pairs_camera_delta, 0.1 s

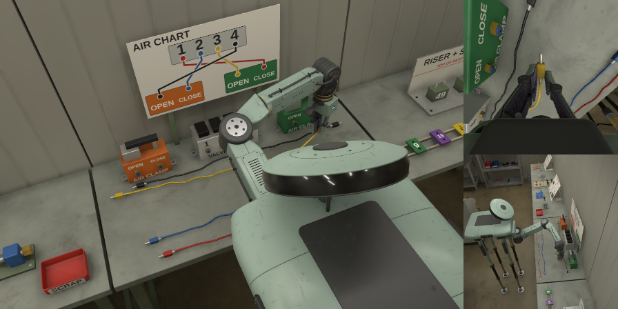R 309 -92 1506, 7 67 74, 71 48 -51, 14. Base. Camera 1996, -7 -68 -73

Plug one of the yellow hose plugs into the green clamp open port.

position x=-11 y=+7 z=-3 rotation rx=-1.1 ry=-13.0 rz=-14.1 grip=-14
